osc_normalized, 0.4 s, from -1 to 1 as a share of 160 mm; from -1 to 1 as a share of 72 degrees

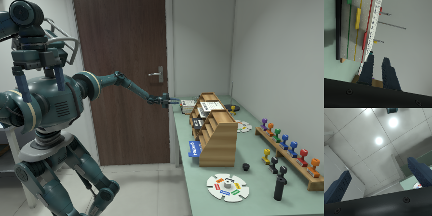R 356 -323 447, 0 0 -100, 0 100 0, 110. L 461 730 95, 94 32 -10, 9 3 100, 17. Base. Camera 878 -765 594, -33 88 -33, 94 33 -4

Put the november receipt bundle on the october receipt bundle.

[0.000, 0.000, 0.000, 0.000, 0.000, 0.000, -1.00, 0.227, -0.529, 0.106, 0.003, -0.017, -0.007, 0.69, 0.000, 0.000, 0.000]
